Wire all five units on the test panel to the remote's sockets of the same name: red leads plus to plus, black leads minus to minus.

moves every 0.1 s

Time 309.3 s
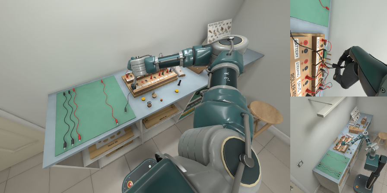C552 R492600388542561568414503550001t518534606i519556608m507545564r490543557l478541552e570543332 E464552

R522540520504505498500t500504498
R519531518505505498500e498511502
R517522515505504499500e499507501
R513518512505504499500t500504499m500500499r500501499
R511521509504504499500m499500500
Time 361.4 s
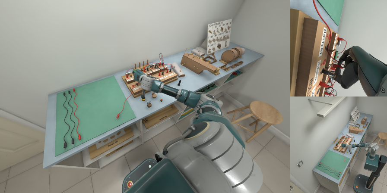C552 R496624396534552578408501539001t518535606i519556608m507544565r490542558l478542553e576599314 E464552

R499498500
hold
hold
hold
R500506499503500503500
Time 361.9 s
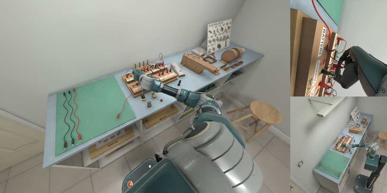C552 R496624397533552579408500539001t518535606i519556608m507544565r490542558l478542553e575599314 E464552

R499511499505500506500
R500511498
R500506499502500502500i500497498
R499505499
R499504499
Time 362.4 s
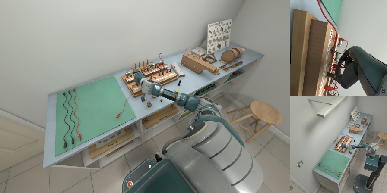C552 R495628397531550581408493539001t518535606i519556607m507544565r490542558l478542553e576603310 E464552

R500502498
R500501498
hold
hold
R500501499i501495498m500500501l501499500
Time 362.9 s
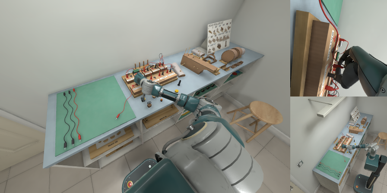C552 R495629397530550581408493539001t517535606i519557607m507544565r490542558l478541553e576604310 E464552

R501502499t502508496i502492496
R501503499t502513493i502488493
R501503499t503517490i503484490m500501499r500500499l500501499
R501504499t503519489i501482488m500501498
R502504499t504521487i500480485r500501498
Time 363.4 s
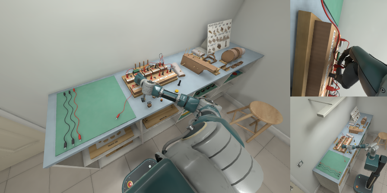C552 R496630397530550581408493539000t516536606i519556608m507545564r490542557l478542552e576604310 E464552

R502504499t506523485i504478483m500500498l500500499
R501505500
R501505499
R501504497
R501505497
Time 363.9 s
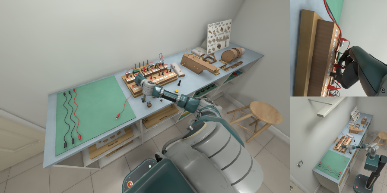C552 R496631397530550581408493539000t516536606i518557608m507545563r490543556l478542551e576604309 E464552

R500506497
R500507497
R499508497
R499508498
R500508499
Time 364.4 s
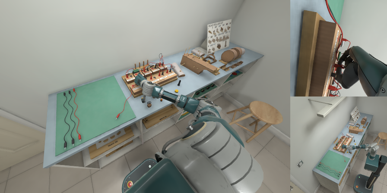C552 R496632397530550581408493539000t516536605i518557608m507545563r490543556l478542551e575605309 E464552

R501509500
R501510499
R502508499
R502508498t507522486i506478482
R501508498
R500508498
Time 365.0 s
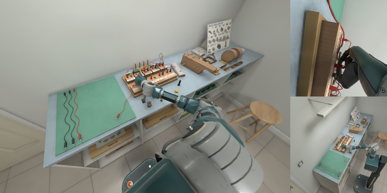C552 R496633397530550581408493539000t516536605i518557608m507545563r490543556l478542551e576605309 E464552

R499504498
R499500499
R499499499
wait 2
Rt503512494i503487492
Rt499500500i500499500
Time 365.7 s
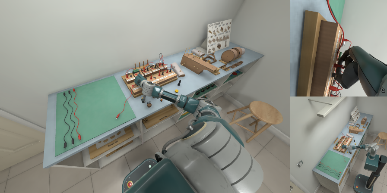C552 R496632397531550581408493539000t516536606i518557608m507545563r490543556l478542551e575605309 E464552

Rt500499500i500501500
R499498498t500498500i500502500
R499490498t501498500i500502499
R499481497t500497500i499503500
R499472495t500493501i499508499m500499504r500498503l500500502
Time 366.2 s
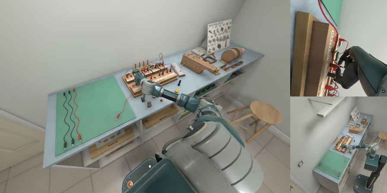C552 R496627396531550581408493539005t516532606i518561608m507545563r490543556l478542551e576603310 E464552

R498467493498500500500t500495501i499507500m500499506r500497504l500499503
R494463488492500502500t501497500m500500506r500498506l501498506
R490463482487500505500i500501500m500500506
R486472473484499506500t501500500m500500505l500500503
R483483467482499506500m500500504r500500502l500500502
